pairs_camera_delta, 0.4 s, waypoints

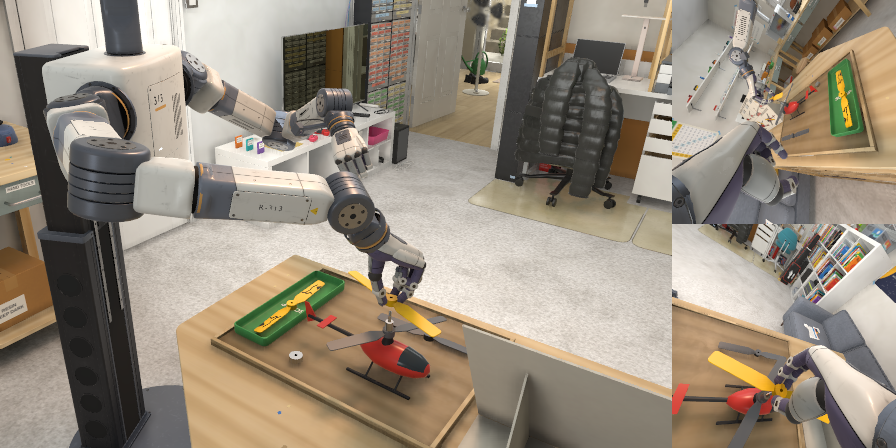R 92 120 1001, -3 90 43, 87 -18 45, 14, tips 15 32 125, 24 60 125, 6 62 125, -10 43 56, -22 42 51. L 46 -77 1349, 35 91 21, 5 -25 97, 16, tips 15 -25 124, 15 -69 125, 7 -43 73, -10 -41 65, -21 -39 59. Base. Camera 1521, 3 -91 -42

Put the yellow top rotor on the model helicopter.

R: position x=+0 y=+10 z=+7 grip=-14 thumb thumb_x=+0 thumb_y=+9 thumb_z=-3 index index_x=-1 index_y=-4 index_z=-1 middle middle_x=+0 middle_y=-5 middle_z=-2 ring ring_x=+0 ring_y=+0 ring_z=+0 little little_x=+0 little_y=+0 little_z=+0 | L: position x=+0 y=+0 z=+0 grip=+1 thumb thumb_x=+0 thumb_y=+1 thumb_z=+0 index index_x=+0 index_y=+0 index_z=+0 middle middle_x=+0 middle_y=+0 middle_z=+0 ring ring_x=+0 ring_y=+0 ring_z=-1 little little_x=+0 little_y=+0 little_z=+0 | base forward=+0 left=+0 turn_left=+0.0
